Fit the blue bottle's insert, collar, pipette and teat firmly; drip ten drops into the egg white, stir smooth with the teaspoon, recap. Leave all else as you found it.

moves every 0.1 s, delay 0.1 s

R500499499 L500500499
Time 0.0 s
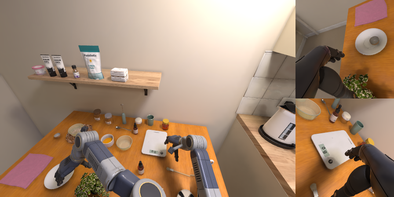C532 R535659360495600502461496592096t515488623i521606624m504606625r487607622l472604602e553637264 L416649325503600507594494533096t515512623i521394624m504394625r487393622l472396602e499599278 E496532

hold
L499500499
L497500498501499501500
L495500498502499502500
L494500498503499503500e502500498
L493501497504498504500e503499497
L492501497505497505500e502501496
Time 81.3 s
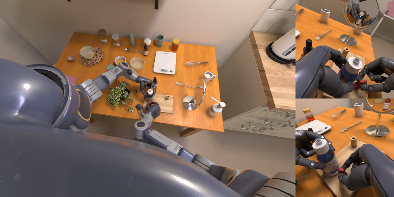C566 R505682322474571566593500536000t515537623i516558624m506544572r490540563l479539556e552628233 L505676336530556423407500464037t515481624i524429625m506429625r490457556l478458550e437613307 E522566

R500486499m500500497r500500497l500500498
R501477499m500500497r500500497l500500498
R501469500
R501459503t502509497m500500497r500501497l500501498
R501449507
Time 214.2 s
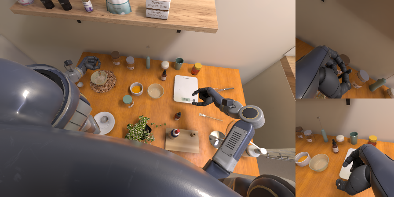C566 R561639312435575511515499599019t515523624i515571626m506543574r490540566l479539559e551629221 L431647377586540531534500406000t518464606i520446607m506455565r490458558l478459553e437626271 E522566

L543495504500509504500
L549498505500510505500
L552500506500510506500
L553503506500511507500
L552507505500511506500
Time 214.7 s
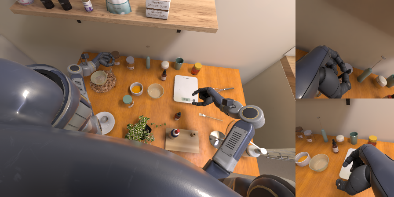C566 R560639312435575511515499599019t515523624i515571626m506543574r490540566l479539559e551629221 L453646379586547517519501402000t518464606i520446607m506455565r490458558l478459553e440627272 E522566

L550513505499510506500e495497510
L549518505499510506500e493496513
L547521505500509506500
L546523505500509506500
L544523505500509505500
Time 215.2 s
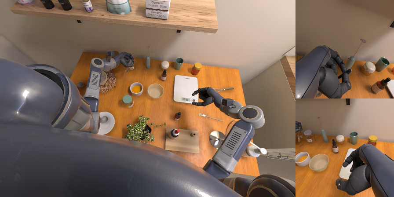C566 R560639312435575511515499599019t515523624i515571626m506543574r490540566l479539559e551629221 L484656382581558497496501400000t518464606i520446607m506455565r490458558l478459553e438625281 E522566

L540522505500507505500
L530521503500505504500
L520521501500504502500
L510519500500502501500
L503516500500500501500
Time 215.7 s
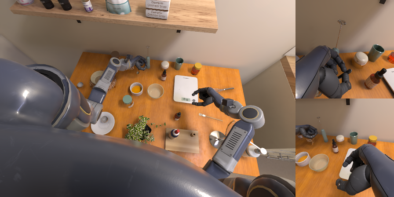C566 R560639312435575511515499599019t515523624i515571626m506543574r490540566l479539559e550629221 L500668384576563488484500401000t518464606i520446607m506455565r490458558l478459553e439623290 E522566

L504518499502499508500
L510522497503500519500
L514522496503500524500e498497507
L513519497504500525500
L511519497505500525500
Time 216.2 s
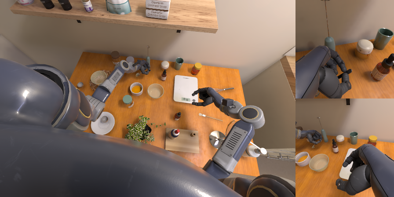C566 R560639312435575511515499599019t515523624i515571626m506543574r490540566l479539559e551629221 L504680384559580489484499401000t518464606i520446607m506455565r490458558l478459553e440622293 E522566

L508519498505500525500
L506520498504500526500
L503521499504499526500
L502517500504499521500
L501513499503500515500
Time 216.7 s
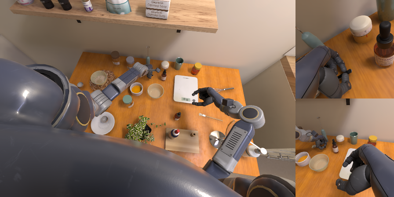C566 R560639312435575511515499599019t515523624i515571626m506543574r490540566l479539559e550629221 L507692383515599496484499401000t518464606i520446607m506455565r490458558l478459553e448621299 E522566

L499507499502500509500
hold
hold
hold
Lt501497498
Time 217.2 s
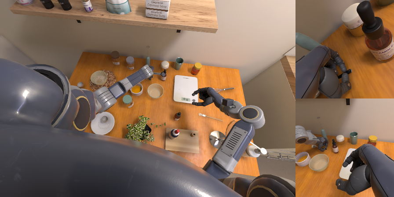C566 R560639312435575511515499599019t515523624i515571626m506543574r490540566l479539559e550629221 L506696383500600499484499401000t518464606i520446607m506455565r490458558l478459553e452620302 E522566

Lt500499499i500501500
Lt500501500i500499500
Lt500502500i500498500
Lt500503500i500496500
Lt500505500i500496500
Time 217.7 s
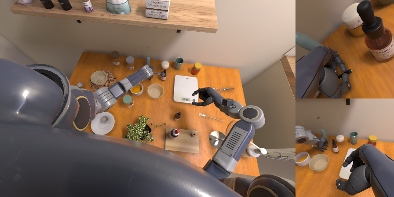C566 R560639312435575511515499599019t515523624i515571626m506543574r490540566l479539559e550629221 L506696383500600499484499401000t518465606i520445607m506455565r490458558l478459553e452620301 E522566

Lt500505501i499493500m500501503r500500502l500500502
Lt500502500m500501505r500501505l501502503
Li499496501m500501507l500501503
L500494500m500500506r500501504
L500486500i499499500r500501503l500500502
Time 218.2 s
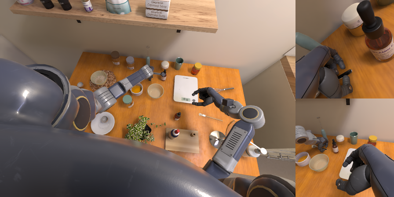C566 R560639312435575511515499599019t515523624i515571626m506543574r490540566l479539559e550629221 L506696383500600499484499401007t518469606i519438607m506457570r490459562l479460556e452620301 E522566

L500478498500501499500i499500500r500500502
L500473497499502499500m500500501r500500502
L503468491496506495500r500500501l500500502
L507463482492512490500e483500494
L510463476489516486500
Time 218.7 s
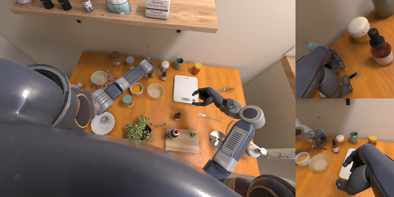C566 R560639312435575511515499599019t515523624i515571626m506543574r490540566l479539559e550629221 L507683381504600497480497402007t518469606i518437608m507457574r490460566l478460558e448621299 E522566

L512465473487519484500l501500501
L514466471486521483500
L514465471486521482500
L514466471485520482500
L515466471485521482500
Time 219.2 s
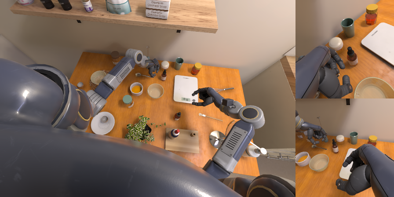C566 R560639312435575511515499599019t515523624i515571626m506543574r490540566l479539559e551629221 L515664366526591469445487417007t518469606i518437608m507457574r490460566l479461560e441620298 E522566

L515466471486521482500
L516466471486520483500
L515468473486519484500
L514472475487518485500
L511478480490514488500
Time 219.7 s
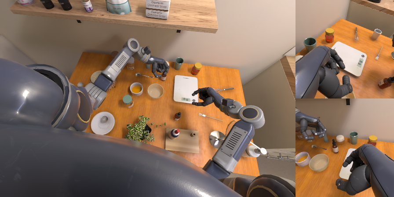C566 R560639312435575511515499599019t515523624i515571626m506543574r490540566l479539559e551629221 L523645349534568435415492448007t518469606i518437608m507457574r490460566l479461560e442616305 E522566

L508484486493509491500
L504491492496505495500
L501497496
L500499498
hold
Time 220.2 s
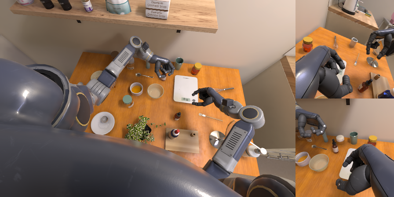C566 R560639312435575511515499599019t515523624i515571626m506543574r490540566l479539559e550629221 L527637342531556423407500462007t518469606i518437608m507457574r490460566l479461560e445615308 E522566

hold
B496498500
B487493500
B475486499
B464480499
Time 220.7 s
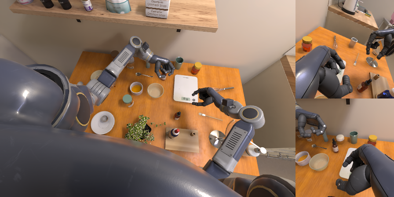C566 R560640311435575510515499599019t515523624i515571626m506543574r490540566l479539559e551628218 L527637342531555423407500462007t518469606i518437608m507457574r490460566l479461560e446615306 E522566

B456475499
B451472499
B448471499
B448471499
B451473499
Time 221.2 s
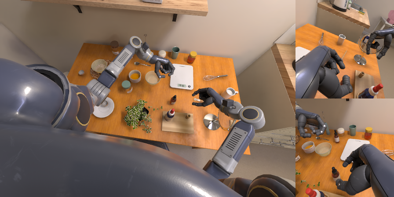C566 R560639312435575511515498599019t515523624i515571626m506543574r490540566l479539559e550629221 L527637342531556423407500462007t518469606i518437608m507457574r490460566l479461560e445615308 E522566

B457476499
B465481499
B475486499
B487493500
hold
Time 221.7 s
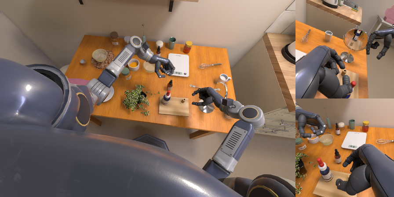C565 R560639313435575511515498599019t515523624i515571626m506543574r490540566l479539559e550629223 L527637343531556423407500462007t518469606i518437608m507457574r490460566l479461560e445615310 E522566

hold
hold
hold
hold
hold
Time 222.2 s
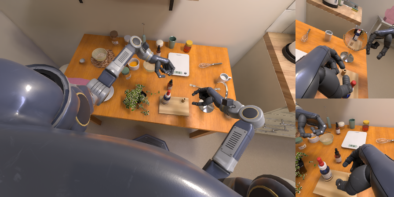C566 R560639312435575511515499599019t515523624i515571626m506543574r490540566l479539559e551629220 L527637342531556423407500462007t518469606i518437608m507457574r490460566l479461560e446615307 E522566

hold
hold
hold
hold
Lt500501501i500499502m500500501
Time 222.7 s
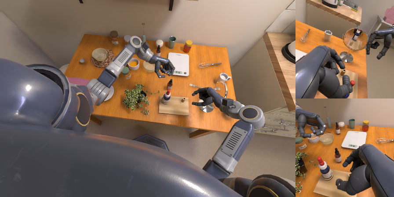C566 R560639312435575511515499599019t515523624i515571626m506543574r490540566l479539559e550629220 L527637342531556423407500462007t518469606i518437608m507457574r490460566l479461560e445615308 E522566

Lt500508510i499490511m499499512
Lt501521517i501475517m498487533
Lt501534516i504464514m497459547
Lt499532508i504471505m501441537
Lt498522500i505487499m502456517
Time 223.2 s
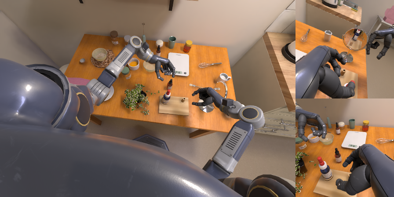C566 R560639312435575511515499599019t515523624i515571626m506543574r490540566l479539559e550629221 L527637342531556423407500462046t519489623i518411626m505444608r490460566l479461560e445615308 E522566

Lt497511498i504494498m502475502
Lm501490500
hold
Lm500497500
Li500497499
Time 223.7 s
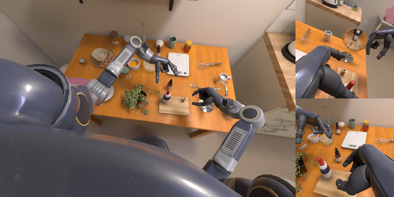C566 R560639312435575511515499599019t515523624i515571626m506543574r490540566l479539559e550629221 L527637342531556423407500462096t515512623i524397625m506394626r490460566l479461560e445615308 E522566

Rt500495501i501507501m500500507
Rt500484502i502517502m499505525
Rt500472500i505527500m498530545
Rt500471498i506527497m498552542
Rt500480497i506518497m499550526
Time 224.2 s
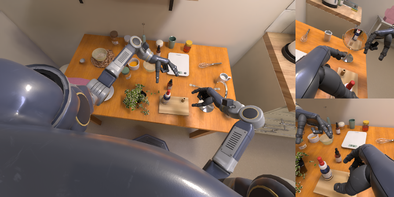C566 R560639312435575511515499599045t515508626i517588628m505549601r490540566l479539559e550629221 L527637342531556423407500462096t515512623i524396625m506394625r490460566l479461560e445615308 E522566

Ri504508498m503537507
Rm502518500
hold
hold
hold
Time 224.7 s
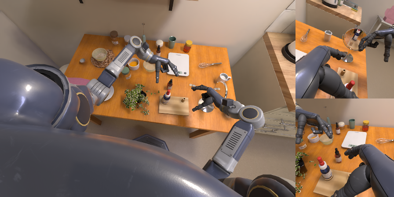C566 R560639312435575511515499599096t515488623i523606624m506606625r490540566l479539559e550629221 L527637342531556423407500462096t515512623i524396625m506394625r490460566l479461560e445615308 E522566

hold
hold
hold
hold
hold
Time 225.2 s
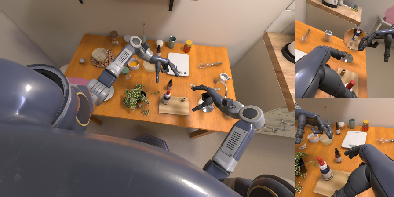C566 R560639312435575511515499599096t515488623i523606624m506606625r490540566l479539559e550629221 L527637342531556423407500462096t515512623i524396625m506394625r490460566l479461560e445615308 E522566

hold
hold
hold
hold
hold
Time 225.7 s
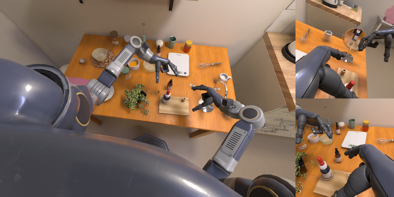C566 R560639312435575511515499599096t515488623i523606624m506606625r490540566l479539559e550629221 L527637342531556423407500462096t515512623i524396625m506394625r490460566l479461560e445615308 E522566

hold
hold
hold
hold
hold
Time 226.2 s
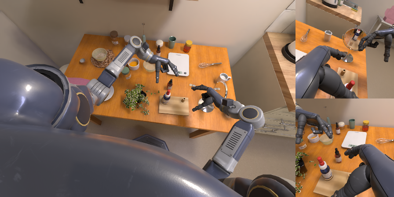C566 R560639312435575511515499599096t515488623i523606624m506606625r490540566l479539559e550629221 L527637342531556423407500462096t515512623i524396625m506394625r490460566l479461560e445615308 E522566

hold
hold
hold
hold
hold
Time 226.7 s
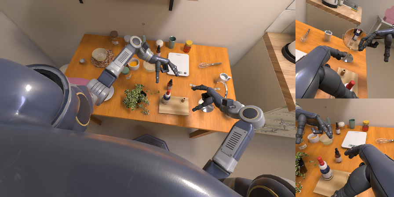C566 R560639312435575511515499599096t515488623i523606624m506606625r490540566l479539559e550629221 L527637342531556423407500462096t515512623i524396625m506394625r490460566l479461560e445615308 E522566

hold
hold
hold
hold
hold
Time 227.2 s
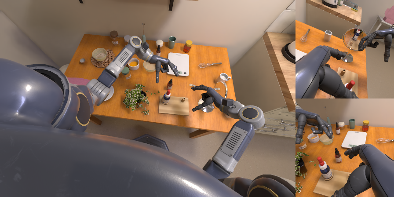C566 R560639312435575511515499599096t515488623i523606624m506606625r490540566l479539559e550629221 L527637342531556423407500462096t515512623i524396625m506394625r490460566l479461560e445615308 E522566

hold
hold
hold
hold
hold
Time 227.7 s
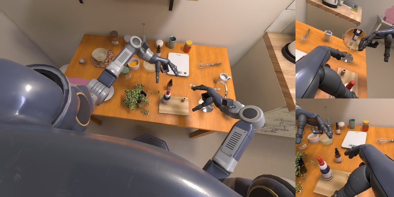C566 R560639312435575511515499599096t515488623i523606624m506606625r490540566l479539559e550629221 L527637342531556423407500462096t515512623i524396625m506394625r490460566l479461560e445615308 E522566

hold
hold
hold
hold
hold
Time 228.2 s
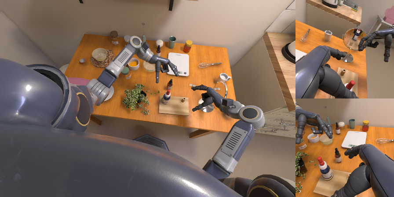C566 R560639312435575511515499599096t515488623i523606624m506606625r490540566l479539559e550629221 L527637342531556423407500462096t515512623i524396625m506394625r490460566l479461560e445615308 E522566

hold
R497500501502495499500t500511501i500490501m500493500 L500504499t500494502i500507501m500507500
R494501503503490497500t500516501i500485501m500488500 L500508499t500488502i500512501m500512500
R490502506505484494500t500515501i500486501m500488500 L500510499t500489501i500510500m500512500
R487503509508478493500t500512500i500489500m500488500 L499511500t500489500m500512500
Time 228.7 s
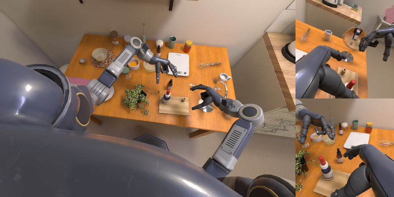C566 R559640313436576508507496600085t515498624i523596626m506600625r490540566l479539559e551629223 L527639342531556423407500462090t515507625i524403627m506400625r490460566l479461560e446615308 E522566

R484504510509474492500t500513500i500489500m500488500 L499515500t500491499i500506499m500512500
R483505510509472491500t500513500i500490500m500488500 L500520499t500490500i500508500m500505500
R483504510509472491500t500505500i500491500m500488500 L500522498t500495500i500504500m500505500
R483504510510472491500t500503500i500495500m501495500 L501523497t500496500i500504500
R483504509510471491500t500502500i500497500m501495500 L502524495i500500499l500500499
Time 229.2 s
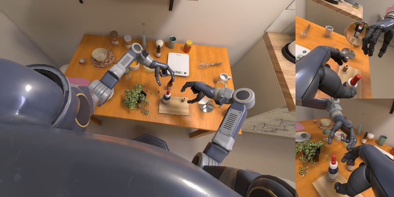C566 R551643318449586492458483589049t515516624i523579626m506581625r490540566l479539559e555628236 L527649342531556423407500462062t515492625i523415626m506414625r490460566l479461560e447616307 E522566

R482504509509471490500m500499500 L502525493t500493500i500503500m500504500r500500497l500500498
R482504509510472490500m500497500 L502525492t500499500i500501500m500501500r500500499l500501500
R482504509510472491500t500502500i500498500 L503524491r500500501
R482504508509472491500t500501500i500499500m500499500 L504521489l500500501
R483505508509472491500 L504519489501500500500t500502500m500499500r500500501
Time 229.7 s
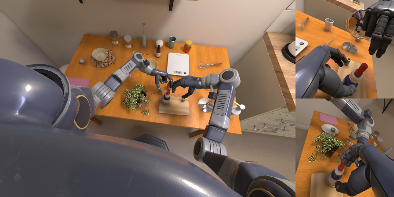C566 R542646323472595487415482549043t515518624i523576626m506576625r490540566l479539559e559624251 L528663339531556423407500462056t515488624i523417625m506418625r490460565l479461559e451617305 E522566

R483506508510472491500 L503516490
R483507507510472492500 L503513491
R484510506509474492500 L503510492
R486515506508477493500 L503509493
R491521504505485495500 L502507494
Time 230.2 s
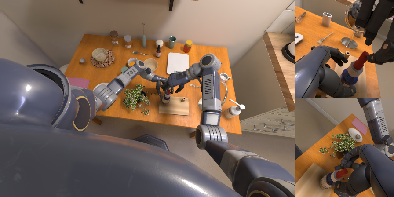C566 R534650328494600495400494495042t515518625i523575626m506576625r490540566l479539559e560619263 L530671334531556423407500462058t515490624i523417625m506417625r490460566l478461560e453619303 E522566

R495525501503492497500 L502506494
R498524499 L502505494
R500520499 L502504494
R501510499 L501502496
hold
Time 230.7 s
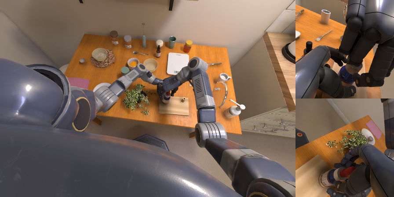C566 R531663330500600500402500479042t515518624i523575626m506576625r490540566l479539559e559618264 L531675332531556423407500462058t515490624i523417625m506417625r490460566l478461560e454619302 E522566

R500500499
hold
Rt500504500i500495500m500496500 Lt500496500i500504500m500504500
Rt500505500i500494500m500495500 Lt500495500i500505500m500505500
Ri500494500m500495500 Lm500505500
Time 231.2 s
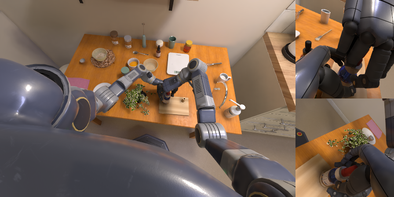C566 R531664330500600500402500480041t515519625i523574626m506575625r490540566l479539559e559618264 L532675331531556423407500462057t515489624i523417626m506417625r490460566l478461560e454620302 E522566

Rt500505500i500494500m500495500 Lt500496500i500505500m500505500
Rt500504500i500494500m500495500 Lt500496500i500505500m500505500
Rt500501500i500494500m500495500 Li500505500m500505500
Rt500499500i500494500m500495500 Lt500501500i500505500m500505500
Ri500499500m500495500 Li500505500m500505500
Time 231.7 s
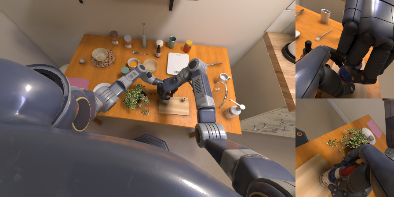C566 R531664330500600500402500480028t515524625i523565626m506567625r490540566l479539559e559618264 L531675331531556423407500462043t515484625i523426626m506426625r490460566l478461560e454619302 E522566

Rt500506499i500497499m500499499 L500500499i500505500m500500499
Rt501514497i499494498m500497498r500500498l500500498 Lt500495499i500502499m500502499
Rt501518496i499491497m500494497r500500497l501500497 Lt500488498i500504498m500505498r500500498l500500498
Rt501514497i499492498m500494498 Lt501482497i499507498m500508498r500500497l501500497
R500499499500501500500r500500497l501501497 Lt501482497i499509498m500509497r500500497
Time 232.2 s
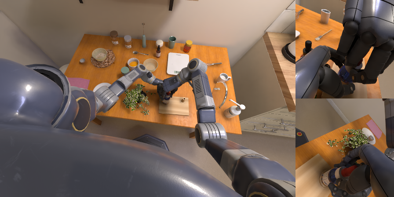C566 R531664330500600500402500480025t515525624i524564626m506566625r490540564l479539558e559618264 L531676331531556423407500462041t515483624i524429625m506427625r490460566l478461559e454619302 E522566

R500499499500510500500t501514497r500500497 Lr500500497l501499497
R500499499500521500500m499494498l500500498 Lr500500497
R500499499500532500500t502514497r500500497l500500498 Lm500509498r500500497l500500498
R500499499501541500500 Lr500500497l500500498
R500500499501544500500t504515496i499491497m500493497r500501497l500501498
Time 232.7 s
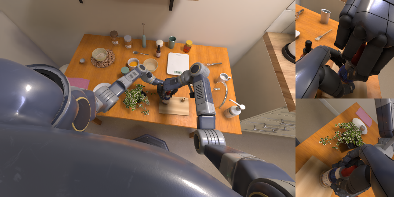C566 R531664330500600499400500510025t514525624i524563626m506566625r490540560l479540554e558622256 L531676331531556423407500462039t515482624i524429625m506428625r490460561l479460555e454619302 E522566

R501500499500545500500t504517496i498490497m500492497l500501498 Lr500499497l500499498
R501499499500545500500t504518496m500491497r500501498
R501500499500544499500t503518495r500501499l500501499
R501500499500544499500i498489496r500501499l500501499 Lr500499499l500499498
R500500499500545500500
